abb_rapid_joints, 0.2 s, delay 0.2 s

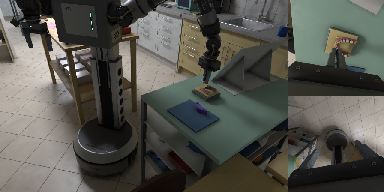R joints 116 13 -85 124 -84 27 -156, 380 -71 279, 0 0 -100, 0 -100 0, 110. L joints 1 124 -92 103 0 21 -126, 61 729 95, 0 0 -100, 57 82 0, 6. Torso joints 762. Camera 1131 733 633, -79 -27 -54, -34 94 2
T_ROB_R: MoveAbsJ [116.2,12.6,-85.2,124.0,-83.6,26.9,-156.0], vmax, fine, tool0;
T_ROB_R: g_MoveTo 110.0;
T_ROB_L: MoveAbsJ [1.3,124.0,-91.9,103.4,0.3,20.6,-125.7], vmax, fine, tool0;
T_ROB_L: g_MoveTo 6.2;
Set_torso [761.7];

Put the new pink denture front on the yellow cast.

T_ROB_R: MoveAbsJ [116.2,12.6,-85.2,124.1,-83.6,26.9,-155.9], vmax, fine, tool0;
T_ROB_L: MoveAbsJ [0.9,122.3,-93.0,102.4,1.8,20.0,-130.7], vmax, fine, tool0;
T_ROB_L: g_MoveTo 3.7;
